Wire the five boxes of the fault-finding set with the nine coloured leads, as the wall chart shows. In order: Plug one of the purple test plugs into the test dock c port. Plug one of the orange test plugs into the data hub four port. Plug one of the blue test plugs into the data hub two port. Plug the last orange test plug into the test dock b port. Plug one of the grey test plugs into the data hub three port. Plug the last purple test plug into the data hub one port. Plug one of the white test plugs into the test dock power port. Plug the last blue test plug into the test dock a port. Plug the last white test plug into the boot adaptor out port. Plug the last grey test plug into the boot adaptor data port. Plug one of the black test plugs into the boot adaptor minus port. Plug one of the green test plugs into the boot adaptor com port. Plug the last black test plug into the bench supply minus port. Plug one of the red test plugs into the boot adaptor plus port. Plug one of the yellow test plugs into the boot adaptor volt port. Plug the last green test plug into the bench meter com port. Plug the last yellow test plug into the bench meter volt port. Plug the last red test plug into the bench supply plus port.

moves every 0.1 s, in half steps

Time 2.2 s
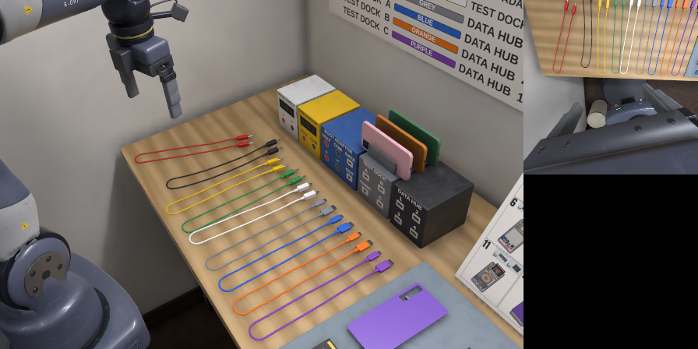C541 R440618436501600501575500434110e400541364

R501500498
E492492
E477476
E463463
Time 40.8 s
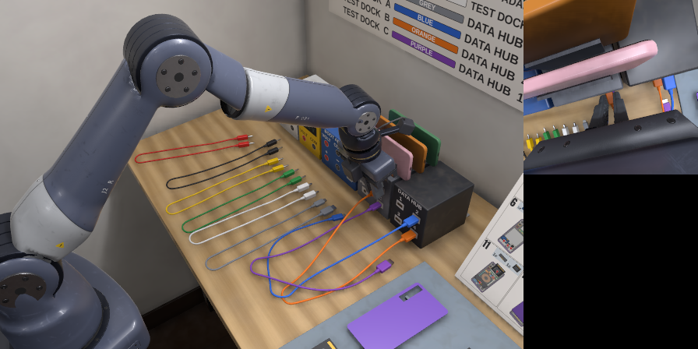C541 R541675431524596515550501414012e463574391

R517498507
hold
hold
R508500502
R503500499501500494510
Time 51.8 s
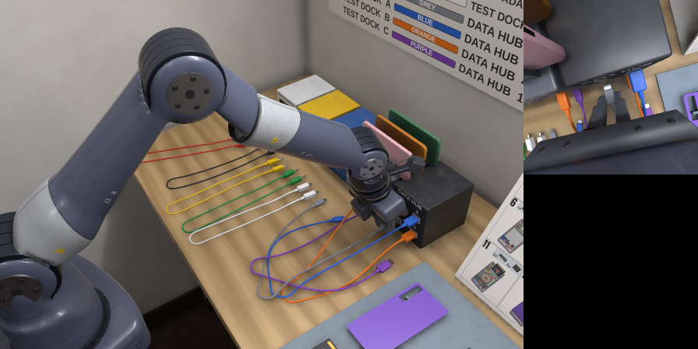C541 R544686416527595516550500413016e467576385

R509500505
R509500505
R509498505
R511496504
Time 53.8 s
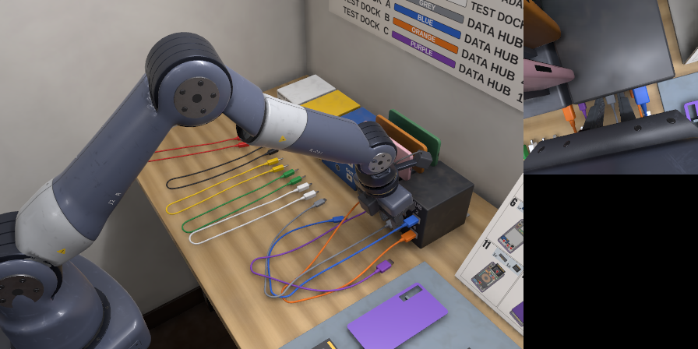C541 R547684418527595516550500413026e468578386

R497434494
R494420483
R484436456
R474462429499500502500
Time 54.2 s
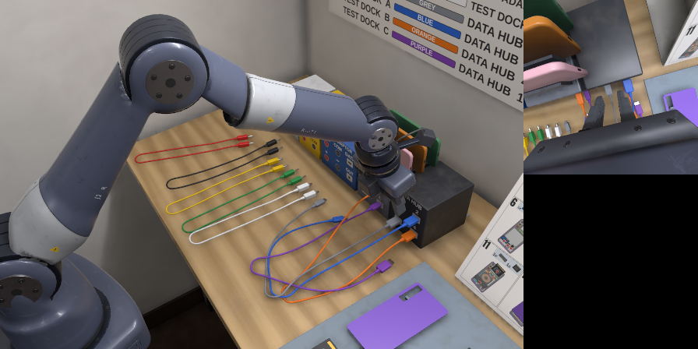C541 R546670414527595516550500413026e462569382

R473486419
R474500425499500502500
R481504445
R486502464499500502500
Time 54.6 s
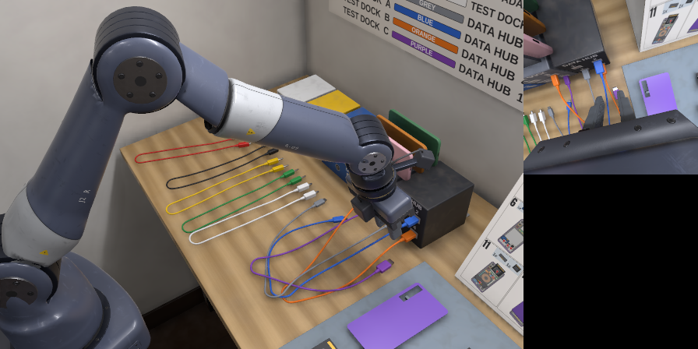C541 R541669398526595515550500413026e458564374

R494500483
R497500494
hold
hold
hold
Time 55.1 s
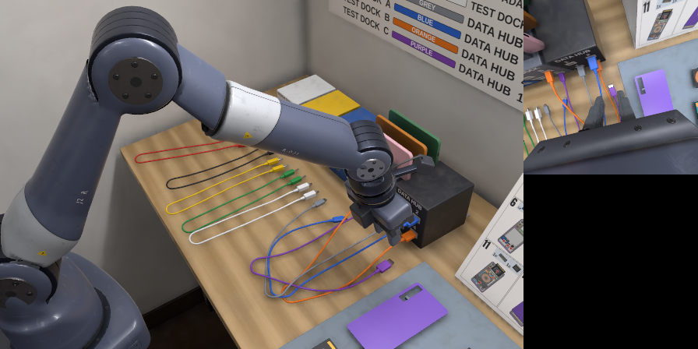C541 R540669396526596515550500413026e458564373

R500520496500496500500
R503542490500494500500
R505558487500492500500
R505562487500492500500
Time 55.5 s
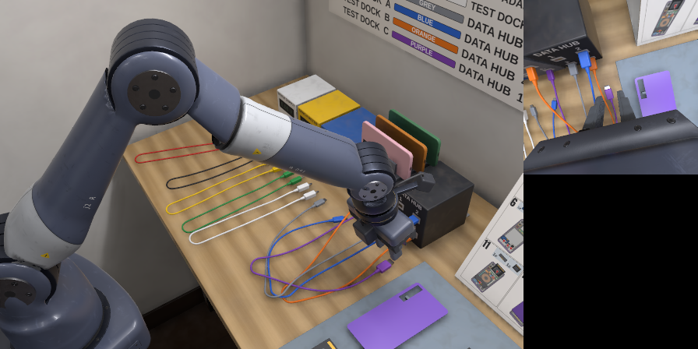C541 R541679394525596516554500416026e462567373

R503558490500494500500
R501552494501496498500
R495534504
R487520514
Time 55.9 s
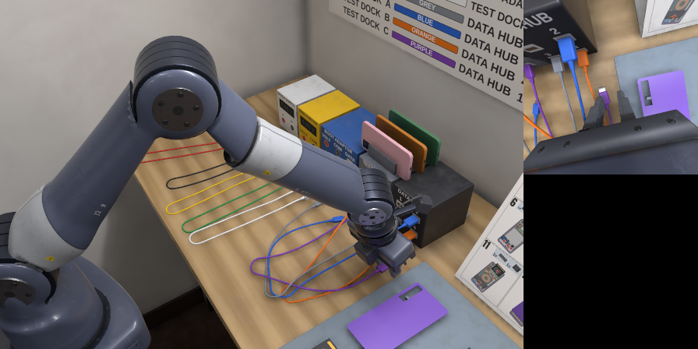C541 R541689394525595517556500417026e467573373

R488510516500500500500
R491510511
R495510504
R497510501
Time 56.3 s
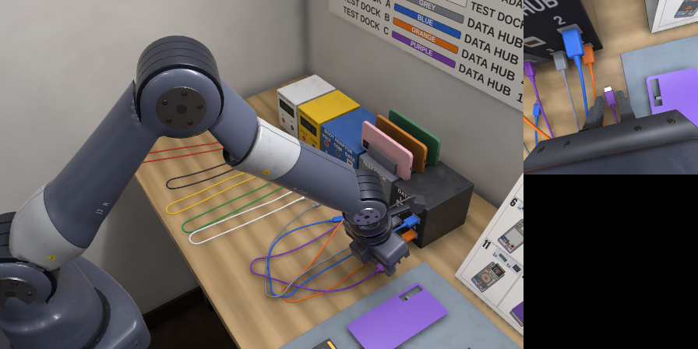C541 R540691396524596517556500417026e468574374

R498508499
R498504499
hold
R498502499500500500474
hold
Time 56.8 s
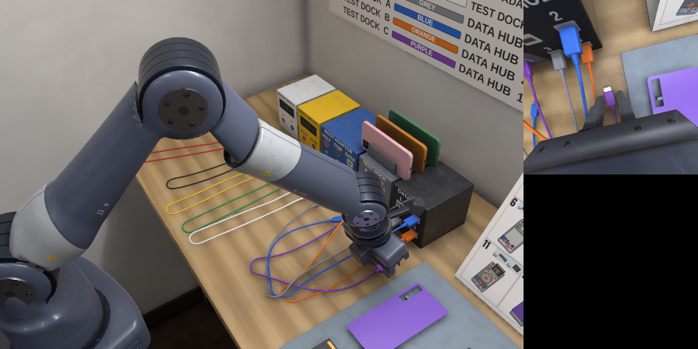C541 R540692396525595516556500417022e468575374

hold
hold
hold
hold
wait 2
